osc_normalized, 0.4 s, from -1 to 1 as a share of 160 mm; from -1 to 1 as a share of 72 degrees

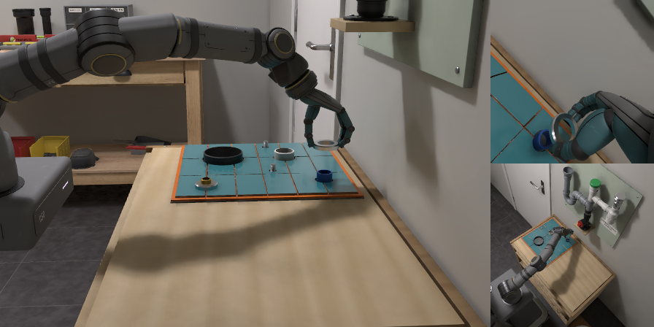R 702 109 107, 2 0 -100, 100 -1 2, 46, tips 13 9 104, 18 68 105, 3 68 105. Base. Camera 482 -928 406, 5 95 -31, 100 -6 0

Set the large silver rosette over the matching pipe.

[-0.002, 0.003, -0.096, 0.000, 0.007, 0.007, 0.23, 0.000, 0.000, 0.000, 0.000, 0.000, 0.000, 0.000, 0.000, 0.000, 0.000, 0.000, 0.000]
